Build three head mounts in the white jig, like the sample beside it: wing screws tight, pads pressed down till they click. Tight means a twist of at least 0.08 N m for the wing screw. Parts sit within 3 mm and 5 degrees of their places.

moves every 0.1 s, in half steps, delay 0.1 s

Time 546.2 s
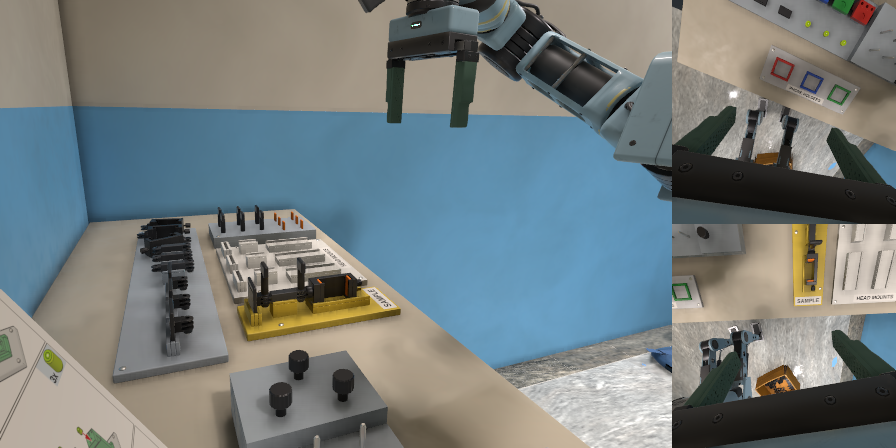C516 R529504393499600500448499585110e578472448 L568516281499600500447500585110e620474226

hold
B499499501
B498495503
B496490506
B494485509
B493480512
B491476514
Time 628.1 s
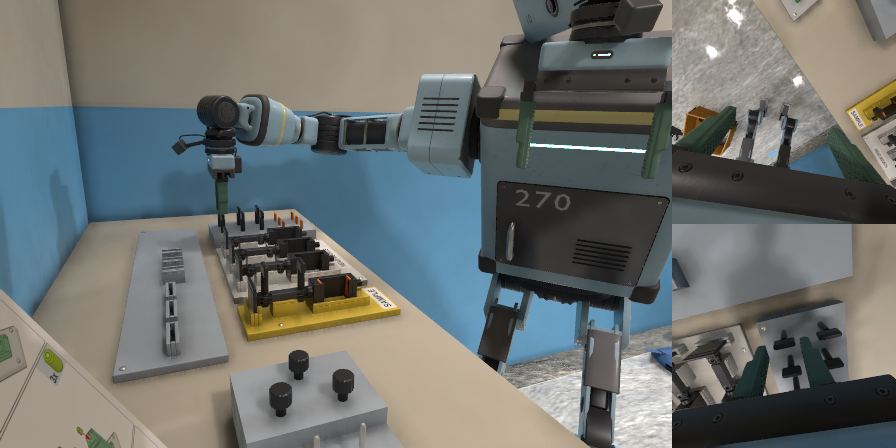C516 R436559483499600500463500593038e497518531 L569516365500600500413500549110e641474342

R500522500
R500514500
R500506500
hold
hold
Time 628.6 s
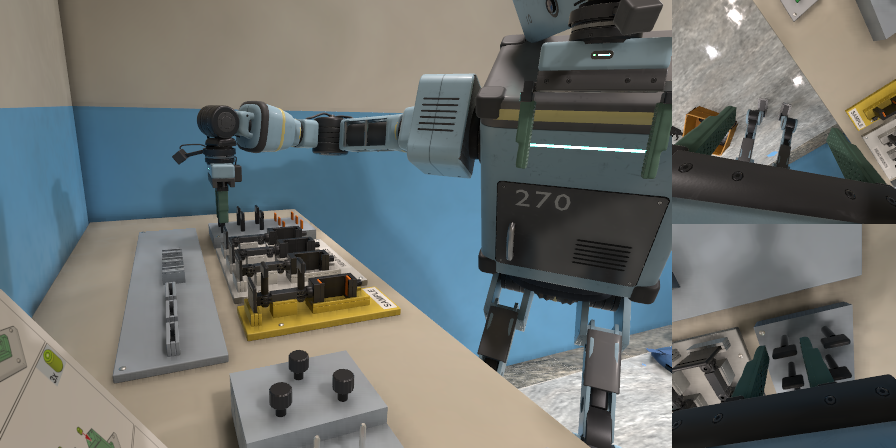C516 R436563483500600500463500593038e497519531 L569516365500600500413500549110e641474342

R500500500500500500462
hold
hold
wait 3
R500492500e503494503
R500482500e501494501
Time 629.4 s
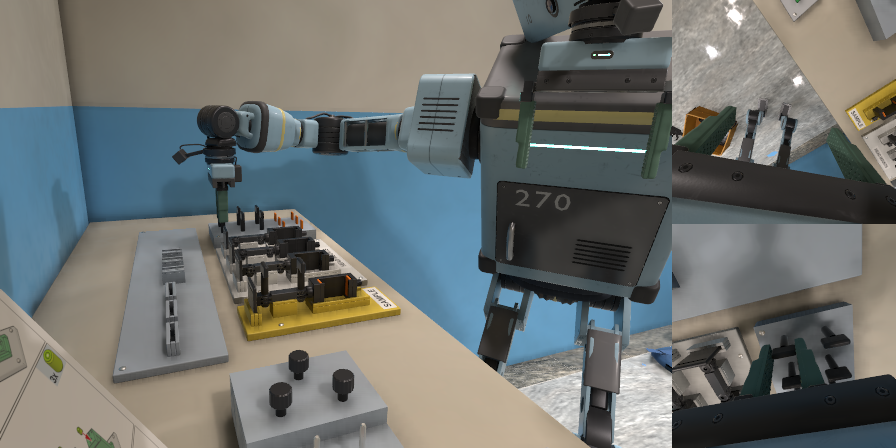C516 R436563483500600500463500593027e497519531 L569516365500600500413500549110e641474342

R500470500e499496499
R501458496e496496496
R507444482e489494489
R515438462e483488483
R528448435
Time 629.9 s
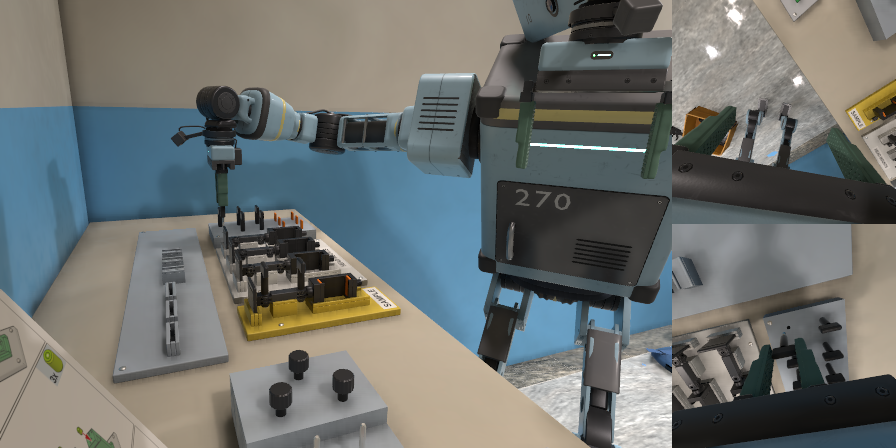C516 R438550479499600499463500593027e495516529 L569516365500600500413500549110e641474342

R538462416
R541474405
R544486402500500500500
R544494402
R542498404
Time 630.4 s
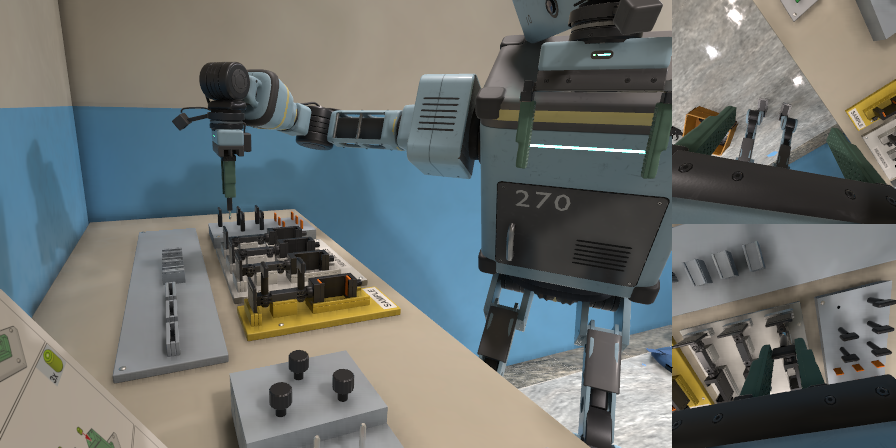C516 R448544456499600500463499593027e488513521 L569516365500600500413500549110e641474342

R544502402
R542506401
R542512404
R541518408
R534526424
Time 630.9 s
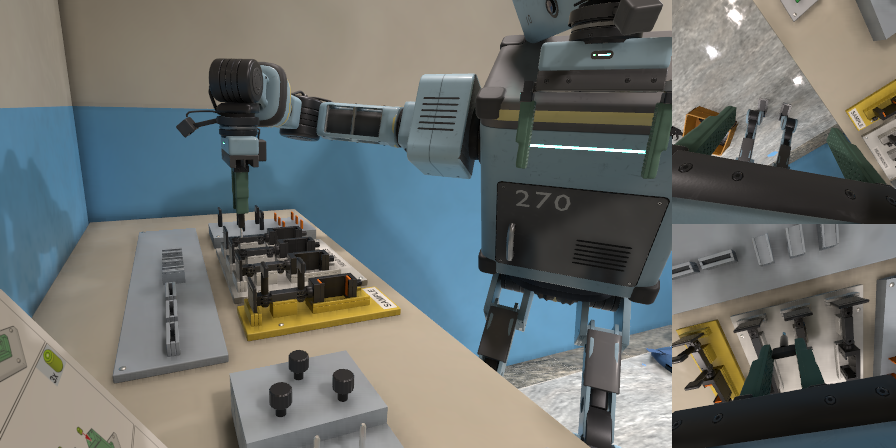C516 R461546427499600501463499593027e479506501 L569516365500600500413500549110e641474342

R525530443
R513524470
R503514492
hold
hold
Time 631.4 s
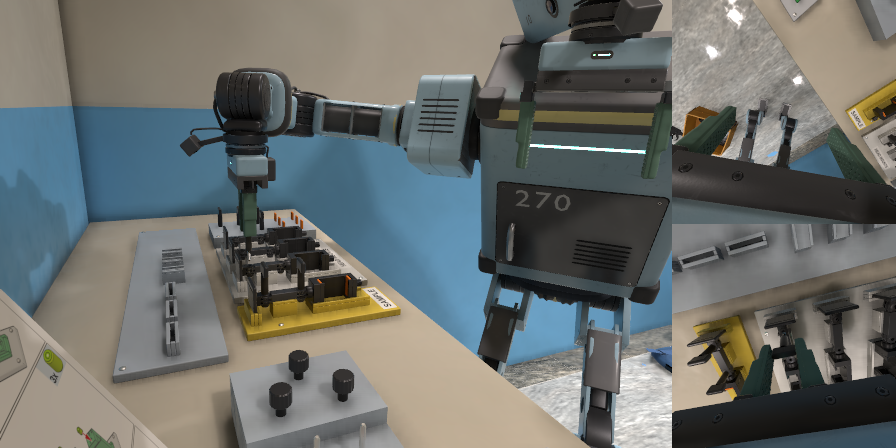C516 R465551419499600500463499593027e477505495 L569516365500600500413500549110e640474342

hold
R500500500
R501504499
R503508500
R503510500
R500512500
R500512500
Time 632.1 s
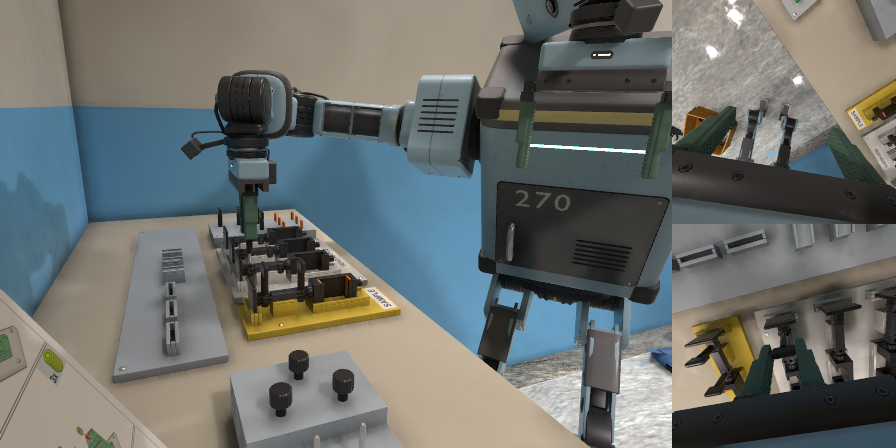C516 R465553419499600500463499593027e477505496 L569516365500600500413500549110e641474342

R500510500
R500512500
R500512500
R500512500
R500510500
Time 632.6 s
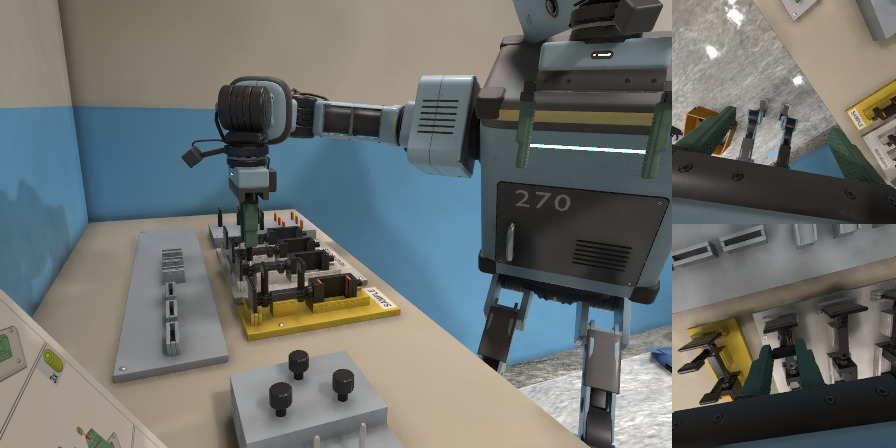C516 R465556419499600500463500593027e477506496 L569516365500600500413500549110e641474342

hold
hold
R500500500499538499500
R500500500499578499500
R500500500500592500500e497504500
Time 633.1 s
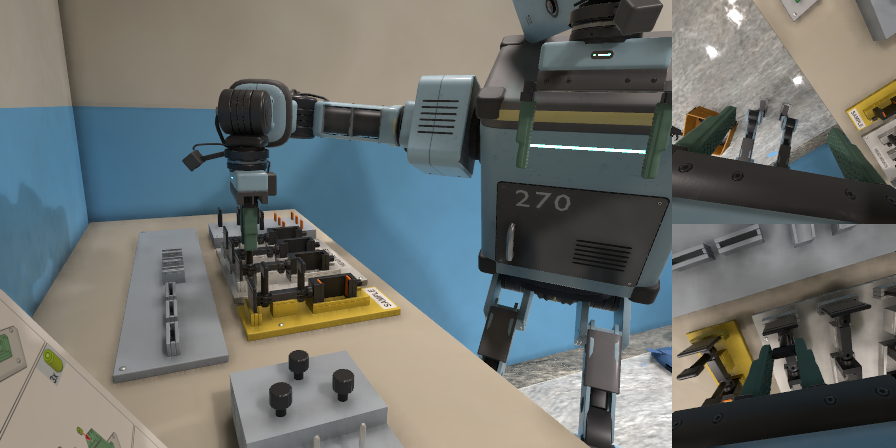C516 R465557419499600499474500597027e477506496 L569516365499600500413500549110e641474342

R500500500500592500500
R500500500500592500500
R500500500499592499500
R500500500499592499500
R500500500500592500500
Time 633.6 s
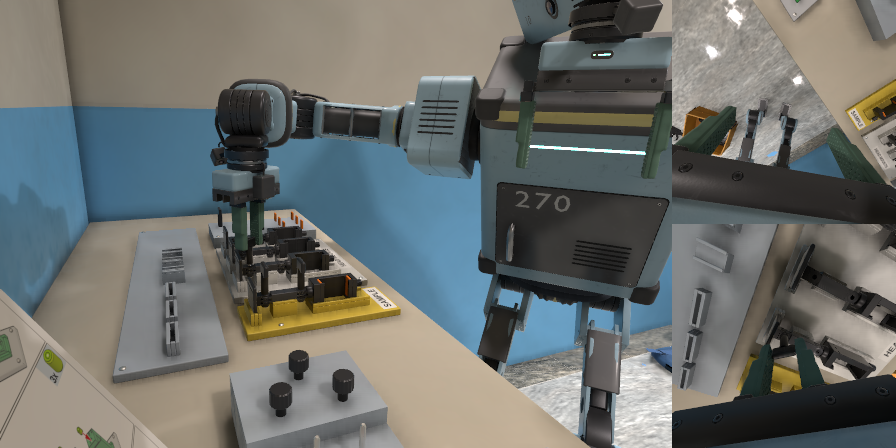C516 R465557419499600500565501576027e477506496 L569516365499600500413500549110e640474342

R500500500500592500500
R500500500500586500510e500506500 Le499500499
R500500500500554500507
hold
hold
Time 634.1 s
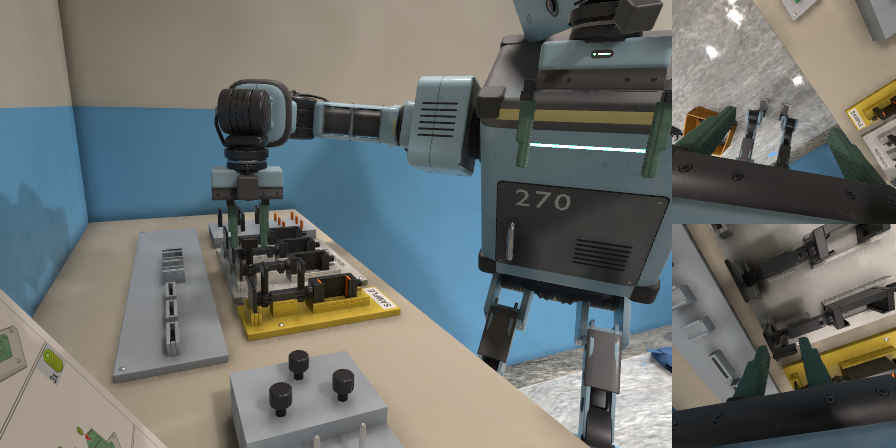C516 R465557419499600500598500519034e477506496 L569516365499600500413500549110e640474342

R500500500499492501500
R500500500500452500500
R500498500500410500500
R500498500500392500500
R500500500500388500500
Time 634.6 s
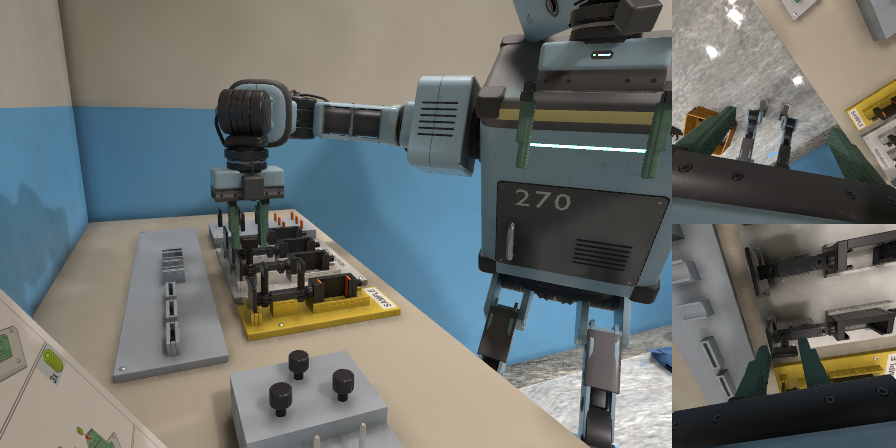C516 R465557419499600500586501552034e477506496 L569516365500600500413500549110e640474342

R500500500500388500500
R500500500501388501500e499504499
R500498500501388501500
R500498500500388500500
R500498500500388500500
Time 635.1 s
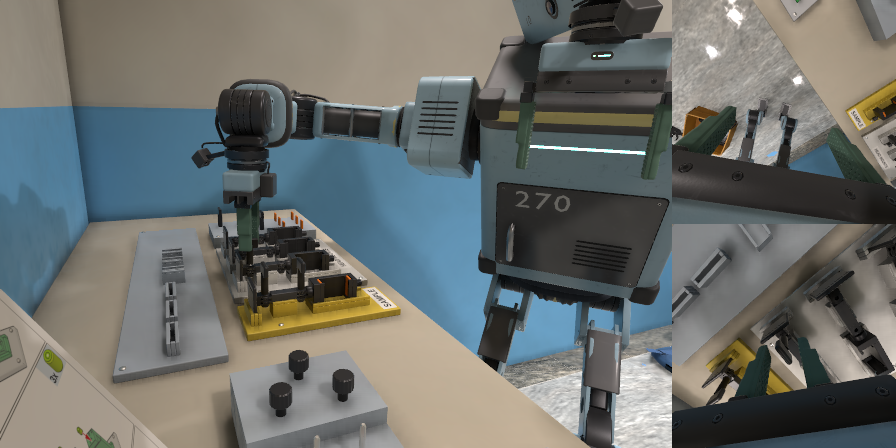C516 R465557419499600500496500600034e477506496 L569516365500600500413500549110e640475342

R500500500501388501500
R500500500501388501500
R500500500500386500500e499506499 Le499500499
R500498500501388499500
R499500501501388501500
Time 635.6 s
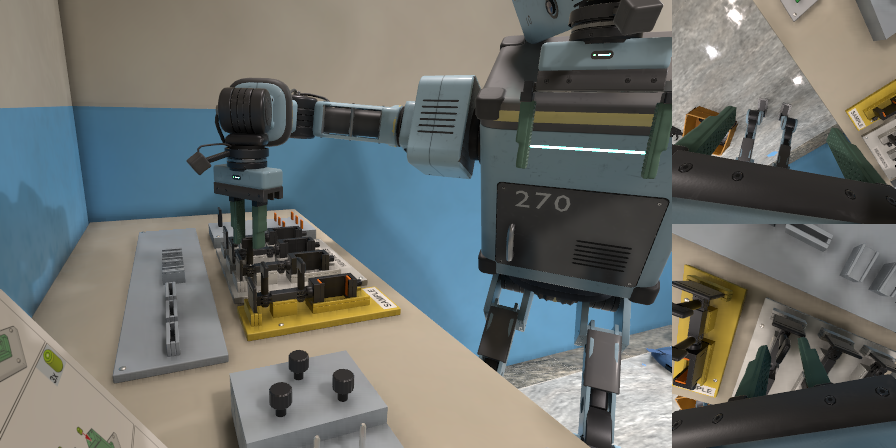C516 R465556419499600499410500544034e477506496 L569516365500600500413500549110e640475342

R500500500501388501500
R500500500501388501500
R500498500500388500500
R500498500500388500500
R500498500500386500500e500506500 Le500500500
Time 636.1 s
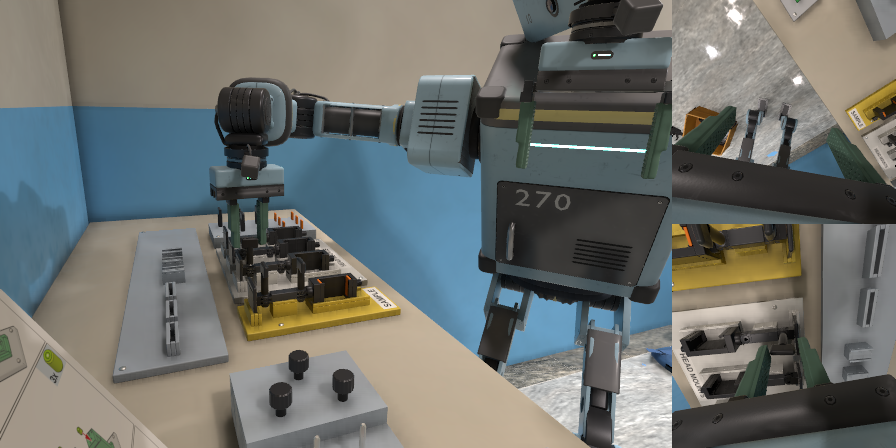C516 R465556419499600500425499434034e477506496 L569516365500600500413500549110e640475342

R500500500500388500489
R500502500501388501500
R500498500501396501466
R500498500500436500500
R500500500500478500500
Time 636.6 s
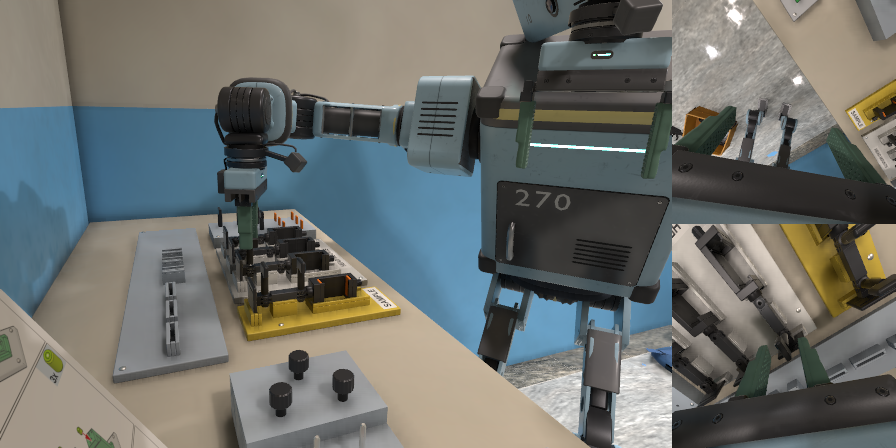C516 R465556419499600500515500401034e477506496 L569516365499600500413500549110e640475342

R500500500500496500500
hold
R500500500
R500500500500508500500
R500500500500548500500
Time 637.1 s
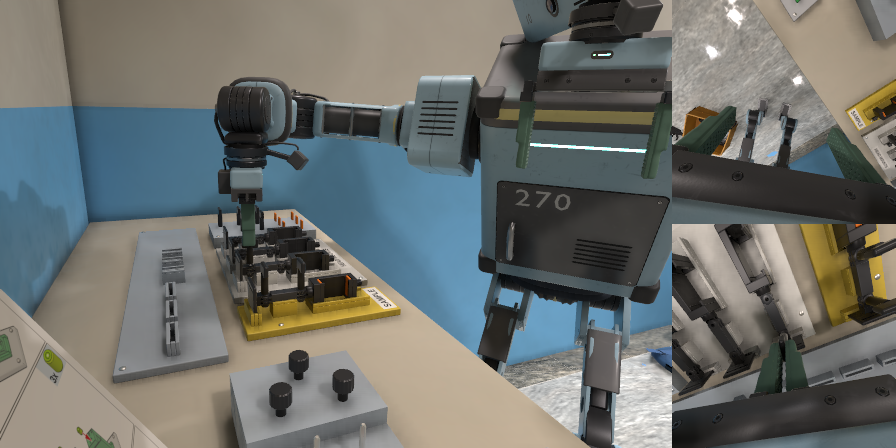C516 R465556419499600500518500402006e477506496 L569516365499600500413500549110e640475342

R500500500500590500500
R500500500500608500500
R500500500500612500500e500506500 Le500500500
R500500500500612500500
R499502501500612500500
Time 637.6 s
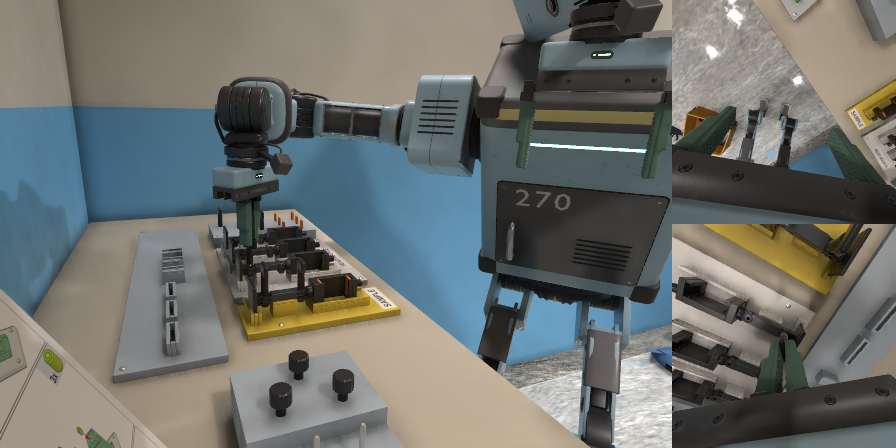C516 R465556419499600500444500417006e477506496 L569516365499600500413500549110e640475342

R500502500500614500500
R500502500500614500500
R500502500500612500500
R500502500500612500500
R499502501500612500500e500506500 Le500500500
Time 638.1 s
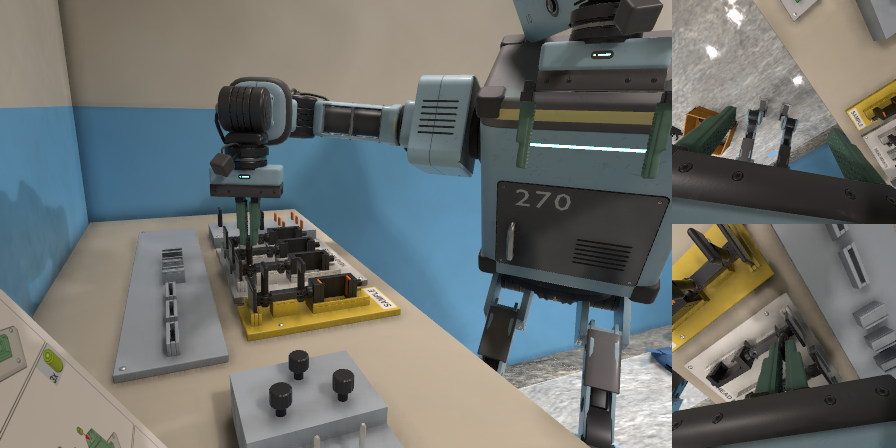C516 R465556419499600500400499509006e477506496 L569516365499600500413500549110e640475342

R499502501499612499500
R499502501499612499500
R500502500500614500500
R500502500500614500500
R500502500500612500500
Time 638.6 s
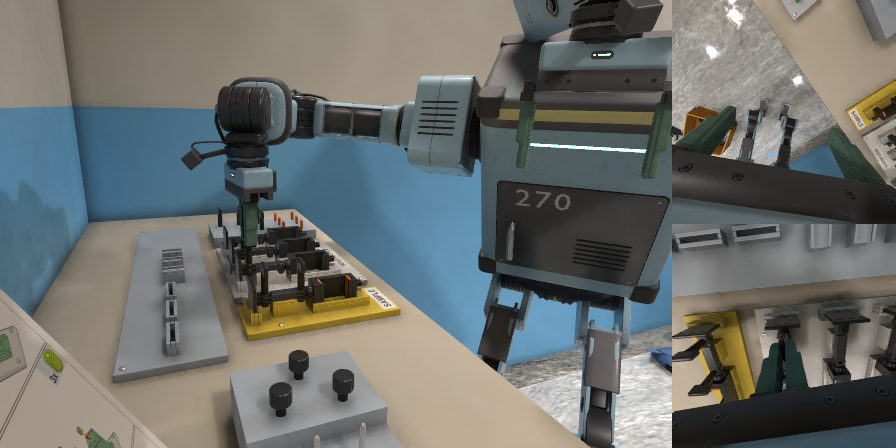C516 R465556419499600500460500592006e477506496 L569516365499600500413500549110e640475342

R499502501499612499500e499504499
R499502501499612499500 Le503492503
R499502501500612500500
R500502500500612500500e499502499
R500502500500612500500
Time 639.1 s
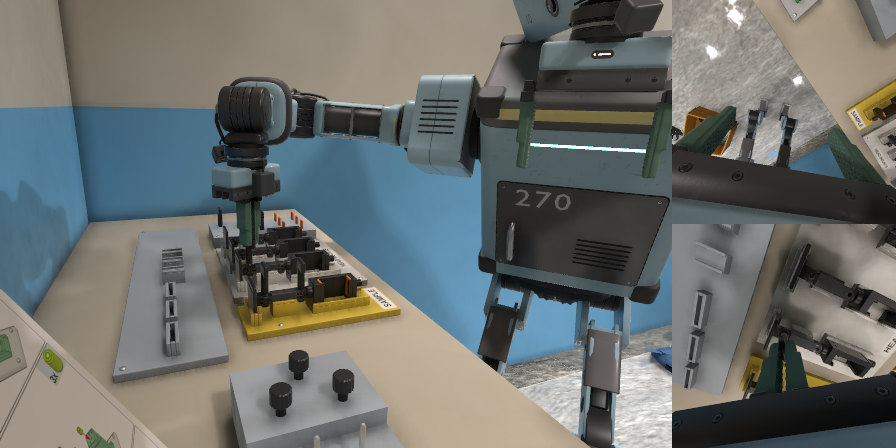C516 R465556419499600499561501579006e477505496 L569516365499600500413500549110e641474342

R499502501500606500500
R499502501500566500500
R499502501500522500500
hold
hold
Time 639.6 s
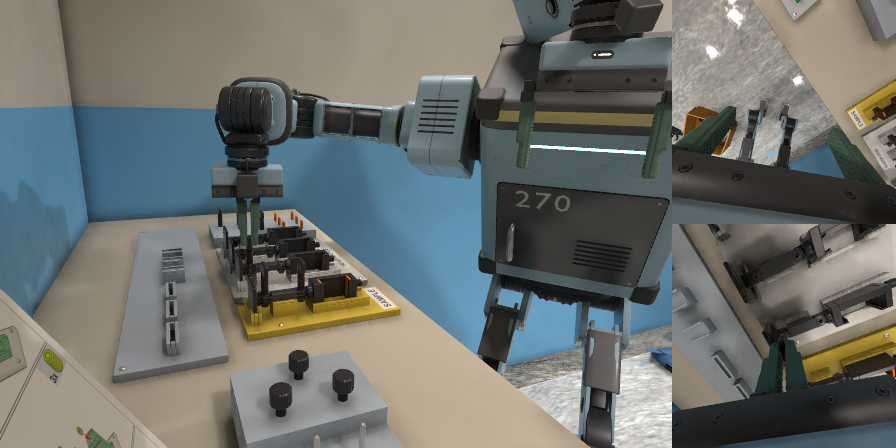C516 R465556419499600499598501519006e477506496 L569516365499600500413500549110e641474342

R500502500500500500512
hold
hold
hold
R500500500500474500516
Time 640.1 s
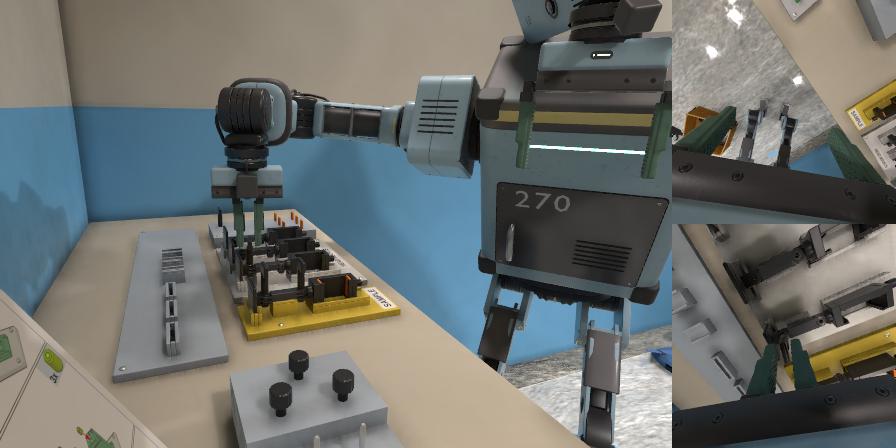C516 R465556419499600499598501519018e477506496 L569516365500600500413500549110e641474342

R500500500501428501500
R500500500501398501500
R500498500500390500500e499506499 Le499500499
R500498500500388500500
R499502501501388501500
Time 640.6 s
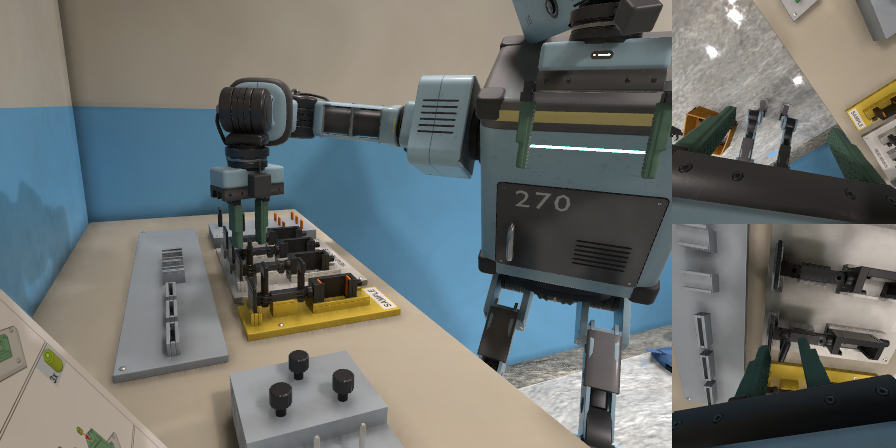C516 R465556419499600499565501576034e477506496 L569516365500600500413500549110e640474342

R499500499501388501500
R500500500500388500500
R500500500500388500500
R500500500501386501500
R500500500501386501500e497504497
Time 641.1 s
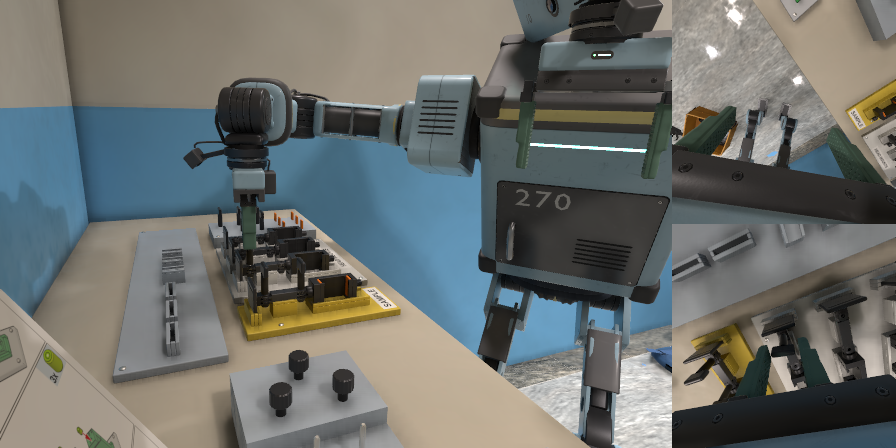C516 R465556419499600499455500589034e477506496 L569516365500600500413500549110e640474342

R500500500501388501500
R500500500501388499500
R500498500500388500500
R500500500501388501500
R500500500501388501500
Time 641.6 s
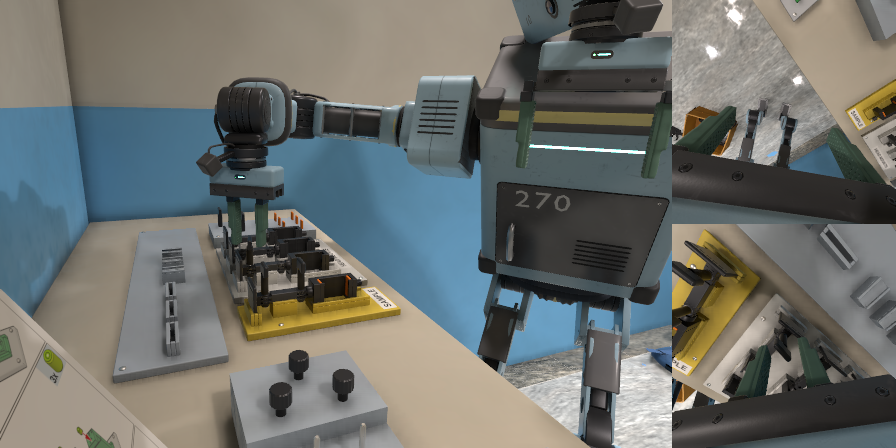C516 R465556419499600500401499514034e477506496 L569516365499600500413500549110e640474342

R500500500500388500500e499506499 Le501500499
R500500500500388500500
R500502500501388501500
R500500500501388501500
R500500500500388500500
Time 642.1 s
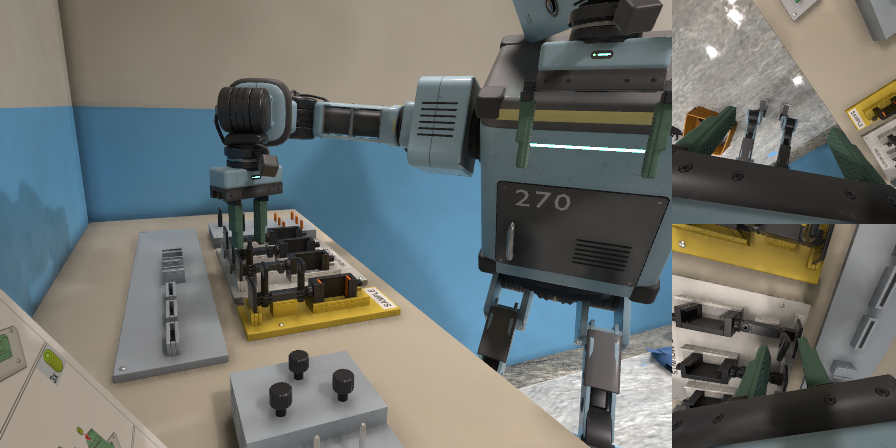C516 R465556419499600500449499414034e477506496 L569516365499600500413500549110e640474342

R500500500500388500500
R500500500500412500466
R500500500500458500500
hold
hold
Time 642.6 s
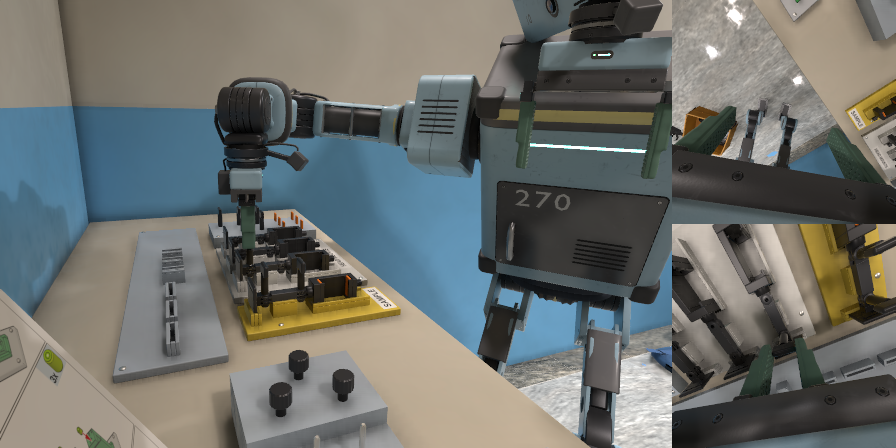C516 R465556419499600500519500402027e477506496 L569516365499600500413500549110e640474342

R500500500500526500500
R500500500500572500500e500508500 Le500500500
R500500500500602500500
R500502500500610500500
R500500500500612500500
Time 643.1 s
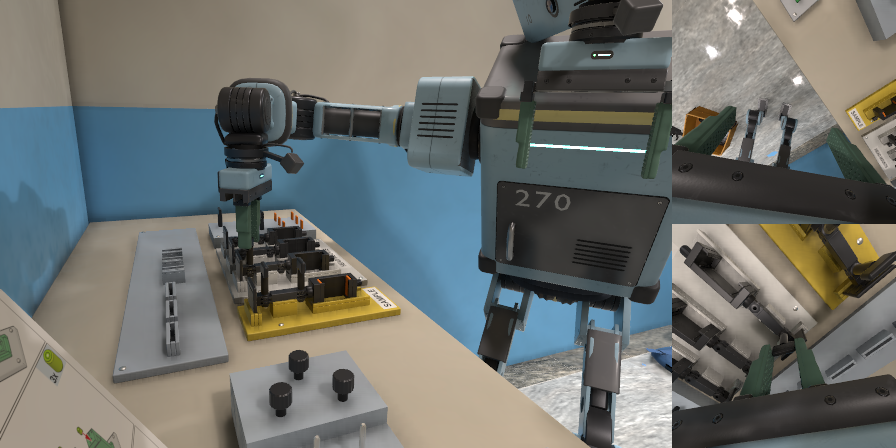C516 R465556419499600500463499407027e477506496 L569516365500600500413500549110e640474342

R500500500500612500500
R500500500500612500500
R500502500500612500500
R500502500500612500500e497504500
R499502501500612500500
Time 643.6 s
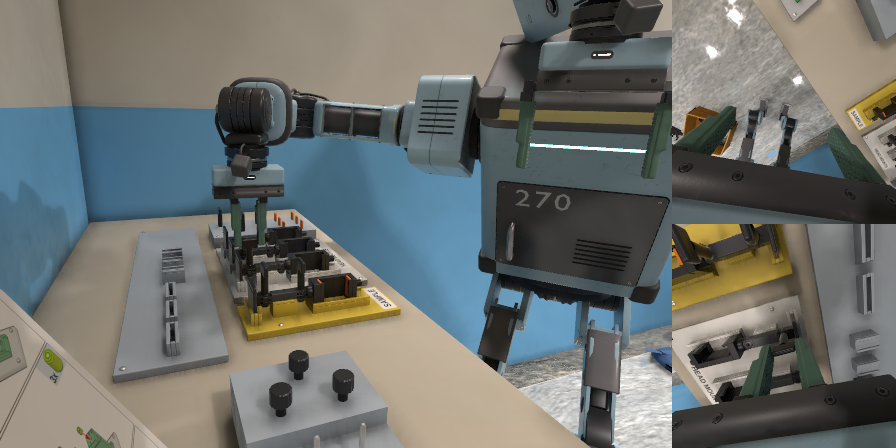C516 R465556419499600500403499477027e477506496 L569516365499600500413500549110e640474342

R499502501499614499500
R499502501499614499500
R500502500500612500500
R500502500500612500500
R500502500500612500500e500506497 Le499500499
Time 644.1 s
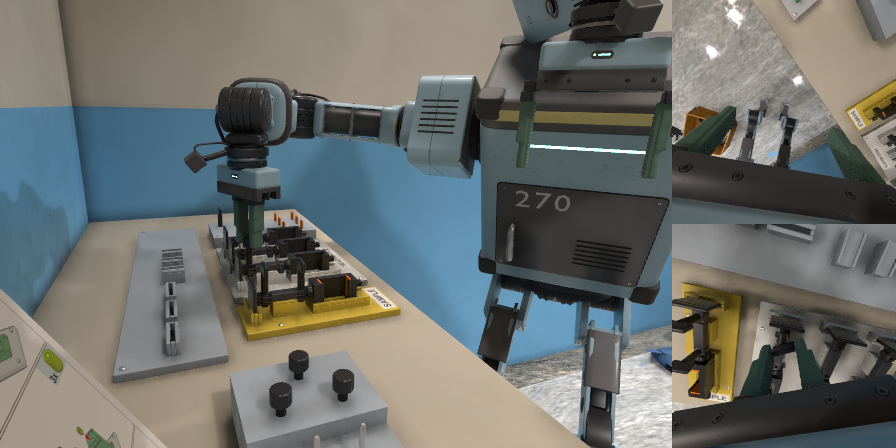C516 R465556419499600499433500574027e477506496 L569516365499600500413500549110e640475342

R499502501501614499500
R499502501501614499500
R499502501500612500500
R499502501500612500500
R499502501500612500500
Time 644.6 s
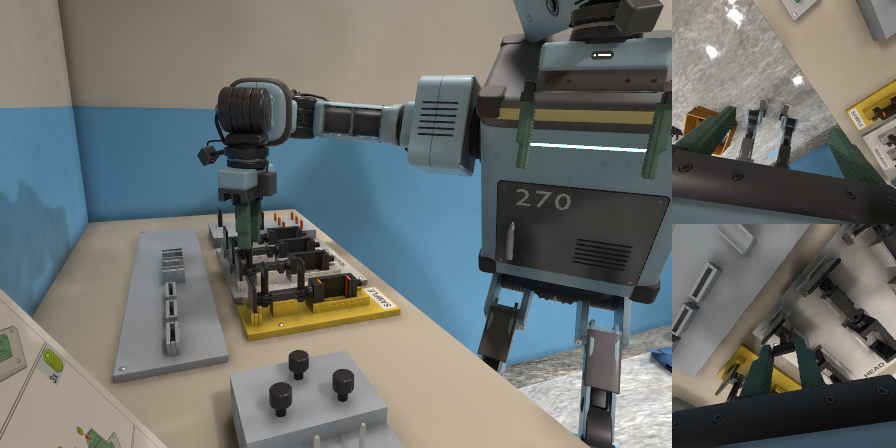C516 R465556419499600500543501590027e477506496 L569516365499600500413500549110e640475342

R499502501500612500500
R499502501500612500500e499504501
R499502501500588500500 Le503494503
R500502500500542500500
R500502500500510500500
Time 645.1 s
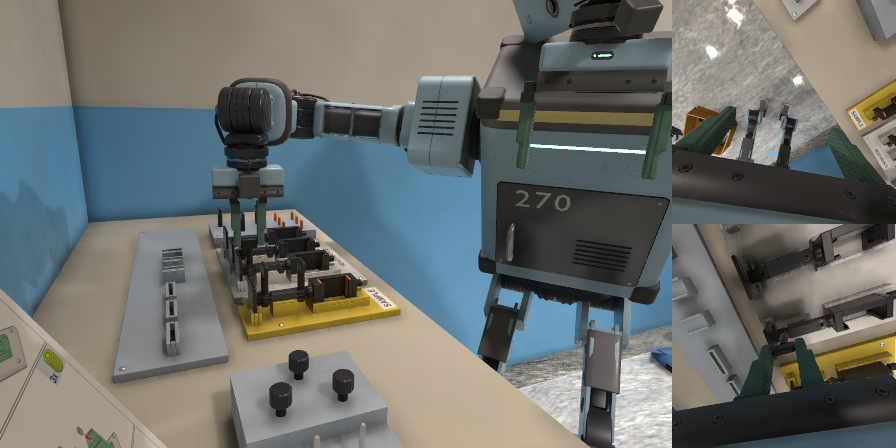C516 R465556419499600500598501520027e477506496 L569516365500600500413500549110e641474342

hold
hold
R499502501500500500510
R499502501500500500507
hold
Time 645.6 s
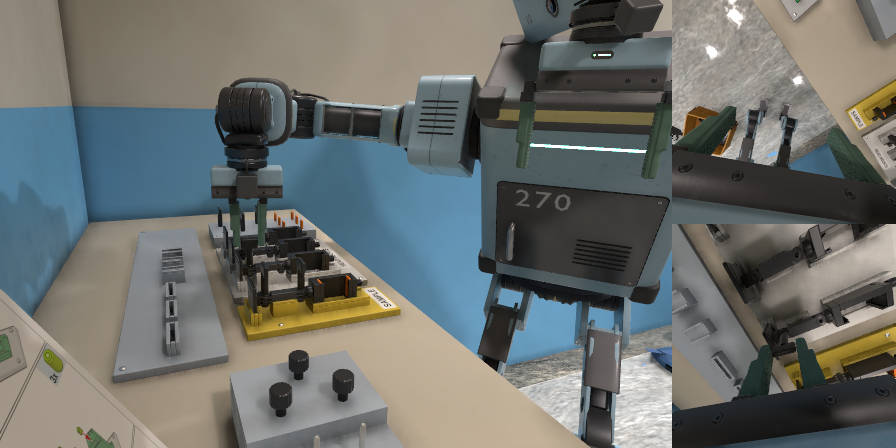C516 R465557419499600500598501518037e477506496 L569516365500600500413500549110e641474342

hold
R501500499500474500500
R501500499500428500500
R500500500500398500500
R500498500500388500500e500504500 Le500498500
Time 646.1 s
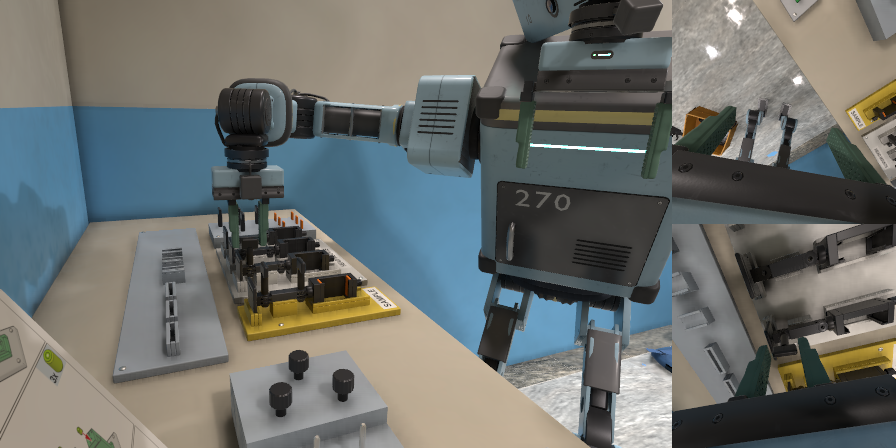C516 R465557419499600500586501551034e477506496 L569516365500600500413500549110e641474342

R500500500501388501500
R500502500501388501500
R500500500500388500500
R500498500500386500500
R500500500501386501500
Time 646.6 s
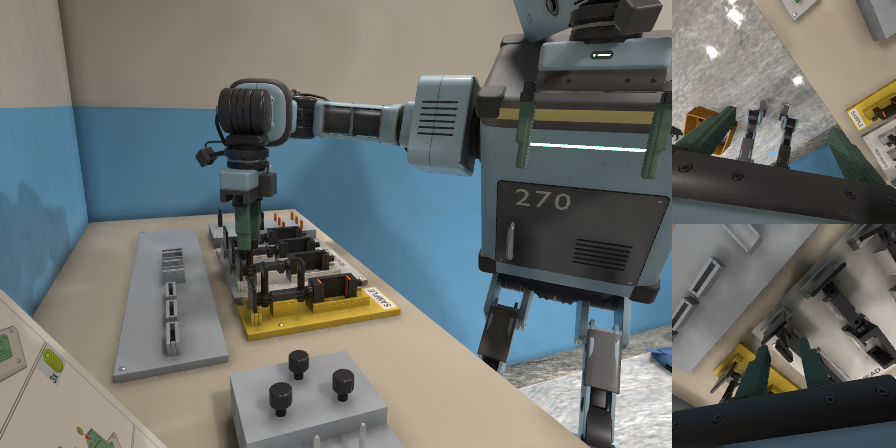C516 R465557419499600500507500600034e477506496 L569516365500600500413500549110e641474342

R500500500501388501500e497504500
R500500500500388500500
R499500501500388500500
R500498500501388501500
R500500500501388501500
